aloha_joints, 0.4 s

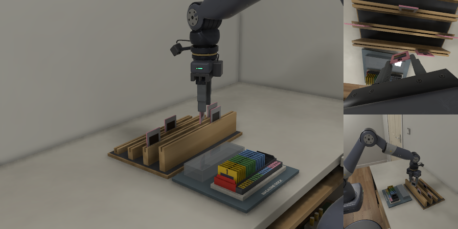R joints 2 49 66 0 65 -37, 607 -21 145, 0 0 -100, 57 -82 0, 49. Torso joints 540. Base. Camera -107 641 458, 75 -58 -33, -62 -78 -3
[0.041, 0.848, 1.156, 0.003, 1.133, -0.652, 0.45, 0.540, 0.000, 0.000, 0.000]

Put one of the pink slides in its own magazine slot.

[0.054, 0.742, 1.351, 0.002, 1.046, -0.959, 0.40, 0.540, 0.000, 0.000, 0.000]
